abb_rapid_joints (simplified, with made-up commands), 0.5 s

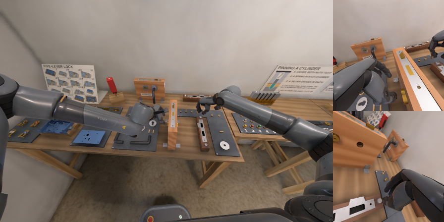R joints 37 69 -45 101 77 -47 -3, 620 -274 94, 0 0 -100, 80 60 0, 11, tips 17 33 124, 25 61 124, 6 61 125, -13 40 67. L joints 95 54 -115 120 25 -44 136, 551 -15 130, 4 -39 -92, -100 -6 -2, 25, tips 16 -18 123, 26 -75 125, 6 -44 74, -13 -40 67. Torso joints 704. Base. Camera 131 -6 612, 70 -5 -71, -7 -100 0
T_ROB_R: MoveAbsJ [37.5,69.4,-45.2,100.5,77.2,-47.1,-3.2], v10, fine, tool0;
T_ROB_R: g_MoveTo 11.4;
T_ROB_R: Set_thumb [17.1,33.1,123.7];
T_ROB_R: Set_index [24.8,61.3,124.2];
T_ROB_R: Set_middle [5.6,60.8,124.5];
T_ROB_R: Set_ring [-13.1,40.3,66.5];
T_ROB_L: MoveAbsJ [95.1,53.6,-115.3,119.7,25.0,-43.6,136.0], v10, fine, tool0;
T_ROB_L: g_MoveTo 25.2;
T_ROB_L: Set_thumb [16.5,-17.5,123.3];
T_ROB_L: Set_index [26.1,-74.8,124.9];
T_ROB_L: Set_middle [5.6,-43.6,74.5];
T_ROB_L: Set_ring [-13.1,-39.9,66.5];
Set_torso [704.5];
Set_base [0.0,0.0,0.0];

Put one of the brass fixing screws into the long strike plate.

T_ROB_R: g_MoveTo 11.6;
T_ROB_R: Set_thumb [17.1,33.4,123.9];
T_ROB_R: Set_index [25.2,61.4,124.1];
T_ROB_R: Set_middle [5.6,60.6,124.6];
T_ROB_R: Set_ring [-13.2,40.3,65.8];
T_ROB_L: MoveAbsJ [95.1,57.4,-117.0,120.6,23.4,-41.1,135.2], v50, fine, tool0;
T_ROB_L: g_MoveTo 25.6;
T_ROB_L: Set_thumb [16.6,-17.7,123.3];
T_ROB_L: Set_index [26.0,-74.7,124.9];
T_ROB_L: Set_middle [5.6,-43.6,74.6];
T_ROB_L: Set_ring [-13.2,-39.9,66.6];
